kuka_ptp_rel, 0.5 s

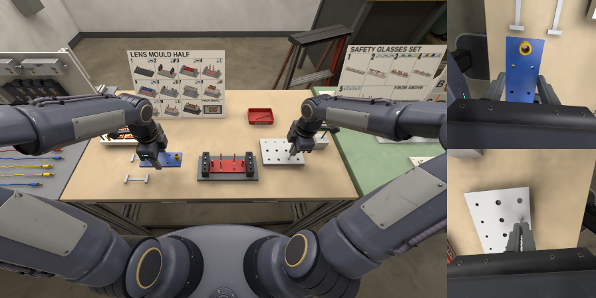R joints 26 25 27 106 -38 57 -69, 434 -269 78, 0 0 -100, -100 0 0, 3. L joints -5 11 2 116 -24 58 -69, 374 218 129, 0 0 -100, 100 0 0, 55. Torso joints 513. Base. Head 0 55. Camera 45 0 656, 57 0 -82, 0 -100 0

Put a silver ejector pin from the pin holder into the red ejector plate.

R: PTP_REL {A1 -0.39, A2 -3.36, A3 1.48, A4 -2.10, A5 3.21, A6 4.83, A7 -2.15}
R: GRIP(0.1)
L: GRIP(39.9)
